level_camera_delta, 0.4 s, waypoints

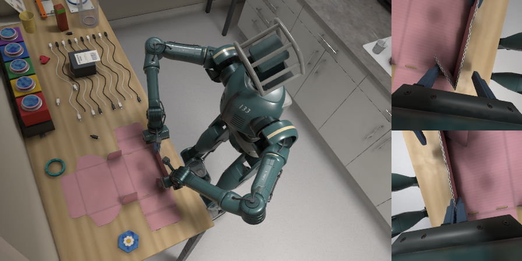R 49 1370 749, 12 94 -31, -91 -2 -41, 3. L 114 1374 605, -16 94 31, 90 1 45, 75. Base. Camera 1415, 14 83 53, 99 -17 0

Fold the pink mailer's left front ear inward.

R500500500500500500497 L490500514498499502447 B500500500
